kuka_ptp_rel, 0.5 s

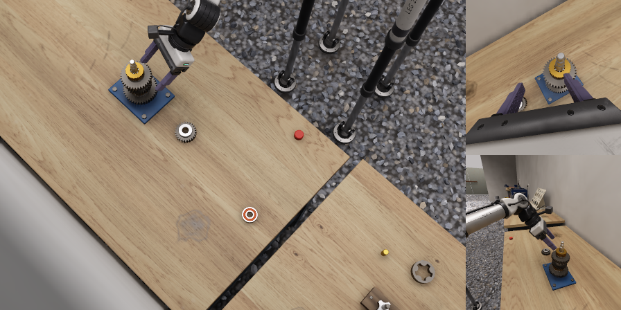R joints 84 80 -86 124 48 -76 -121, 752 -200 171, 63 -21 -75, -32 -95 0, 79. Torso joints 670. Base. Camera 1119 390 1528, -24 -20 -95, -69 72 2

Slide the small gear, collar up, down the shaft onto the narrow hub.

PTP_REL {A1 -7.64, A2 -3.98, A3 -6.92, A4 4.69, A5 -10.87, A6 -2.58, A7 9.05}
GRIP(85.7)
